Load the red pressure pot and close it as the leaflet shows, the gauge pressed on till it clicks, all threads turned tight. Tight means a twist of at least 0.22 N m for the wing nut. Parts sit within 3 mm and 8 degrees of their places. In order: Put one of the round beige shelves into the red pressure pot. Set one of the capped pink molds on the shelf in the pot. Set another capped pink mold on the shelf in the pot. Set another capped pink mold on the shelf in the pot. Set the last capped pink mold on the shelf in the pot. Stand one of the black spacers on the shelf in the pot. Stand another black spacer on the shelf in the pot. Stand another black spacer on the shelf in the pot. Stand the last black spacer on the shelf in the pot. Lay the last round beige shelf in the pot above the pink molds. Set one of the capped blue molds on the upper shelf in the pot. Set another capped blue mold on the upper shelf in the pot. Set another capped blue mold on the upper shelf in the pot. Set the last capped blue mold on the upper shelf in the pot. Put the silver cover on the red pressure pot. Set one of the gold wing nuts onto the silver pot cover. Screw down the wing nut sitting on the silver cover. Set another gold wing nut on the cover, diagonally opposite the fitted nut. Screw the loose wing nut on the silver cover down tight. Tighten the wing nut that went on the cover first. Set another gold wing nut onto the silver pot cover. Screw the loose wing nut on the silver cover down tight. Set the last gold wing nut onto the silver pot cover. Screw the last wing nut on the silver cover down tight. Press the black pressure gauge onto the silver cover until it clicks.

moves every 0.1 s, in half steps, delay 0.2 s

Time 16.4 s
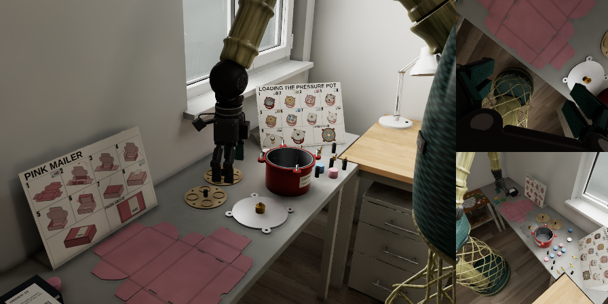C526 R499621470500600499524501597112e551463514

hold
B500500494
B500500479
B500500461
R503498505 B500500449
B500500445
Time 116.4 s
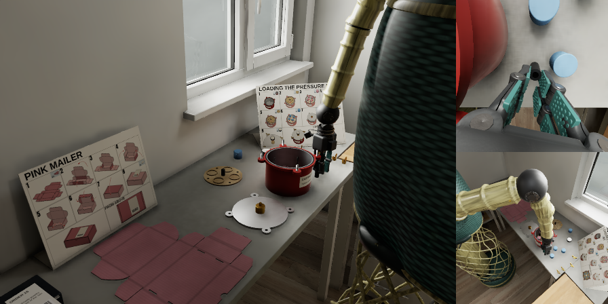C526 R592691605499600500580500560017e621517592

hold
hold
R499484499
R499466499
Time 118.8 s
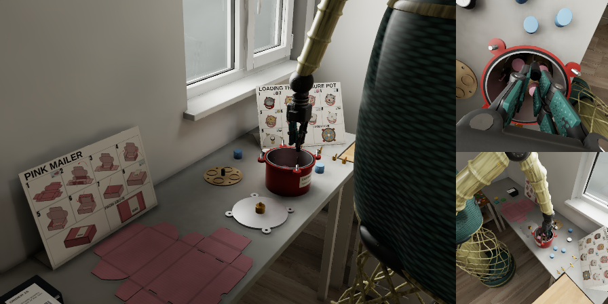C526 R564659600500600501577500437016e598489572

R501498501
R503498503
hold
hold
hold
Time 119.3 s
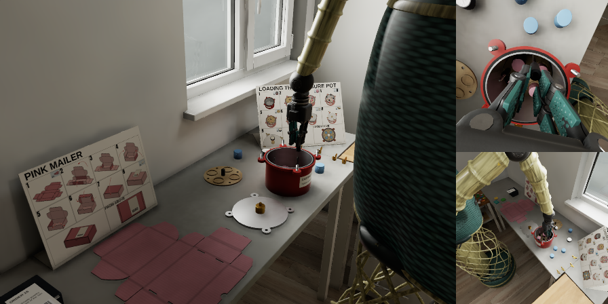C526 R565659601500600501577500437016e599489572

R500512500
R500524500
R499530501
R499532501
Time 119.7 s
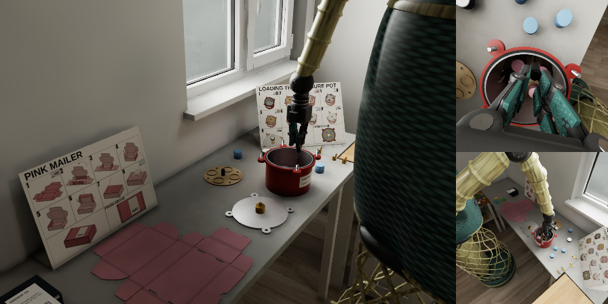C526 R565661601500600501577500437016e599490572

R499534499
R500536497
R500552500
R499568501
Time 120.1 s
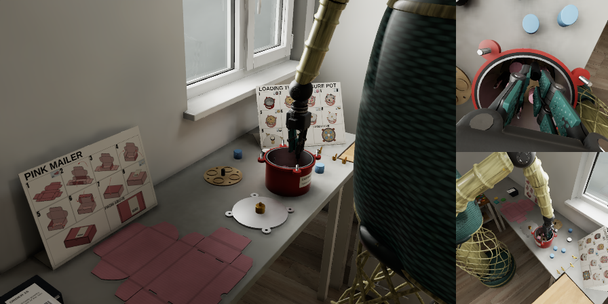C526 R565668601500600500577500437016e596495574

R499568499
R499554499
R499536499
R500522500
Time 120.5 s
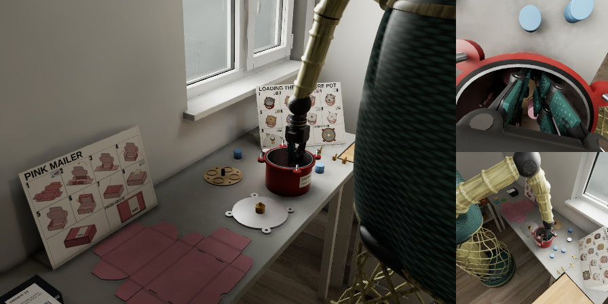C526 R565682601500600500577500437016e591507577

R500510500
hold
hold
hold
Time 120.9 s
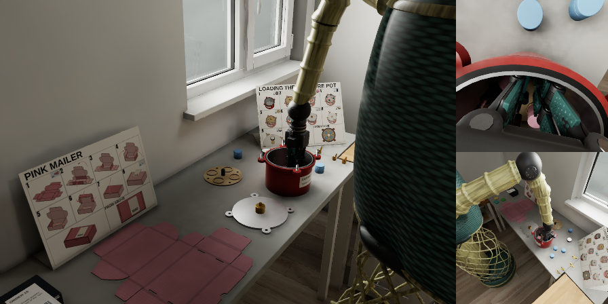C526 R565686601500600501577500437016e589512578

R500500500500500500510
R500500500500500500507
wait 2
R501492499
R500478500
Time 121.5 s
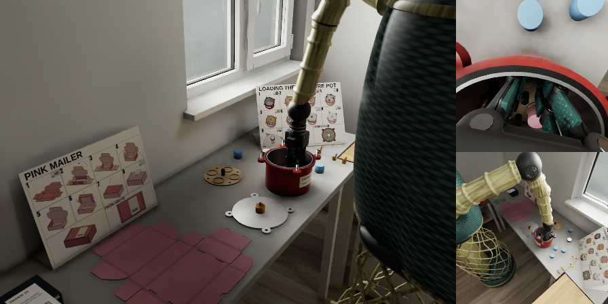C526 R565686601500600501577500437023e589512579

R500454500
R500426500e528436487
R490412499500498500500e532426483
R475412501500496500500
